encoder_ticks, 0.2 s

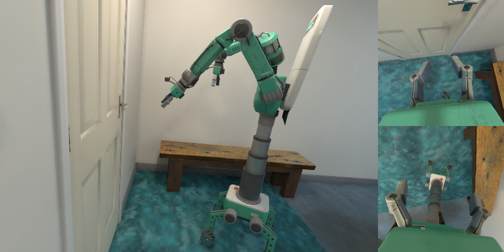R joints 154 -6 46 95 -16 -63 53, 401 19 1201, 0 0 -100, 0 -100 0, 116. L joints 149 18 -7 111 61 9 -51, 583 451 1087, 60 16 -78, 48 -86 19, 45. Torso joints 381. Base. Camera 53 1484 1310, 31 -91 -28, -92 -36 13
3798,1976,2577,3128,1861,1330,2646,116,3742,2251,1965,3315,2746,2154,1471,45,381,0,0,2048

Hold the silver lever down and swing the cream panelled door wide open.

3798,1978,2576,3129,1860,1330,2645,116,3706,2400,2090,3309,2586,2325,1578,45,381,0,0,2048
